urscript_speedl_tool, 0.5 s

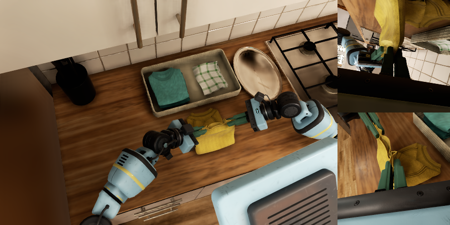R 236 904 381, -86 51 -10, -6 8 99, 4. L 127 902 346, 77 50 39, -49 9 87, 4. Base. Camera 1944, 0 91 42, 100 -1 0

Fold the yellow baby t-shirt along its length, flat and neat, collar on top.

speedl(in_tool([0.000, 0.000, 0.000, 0.00, 0.00, 0.00]), a=5) # right
rq_move(251) # right
speedl(in_tool([0.000, 0.001, 0.001, 0.00, 0.01, 0.01]), a=5) # left
rq_move(251) # left
set_base([-0.165, -0.002, 0.017])
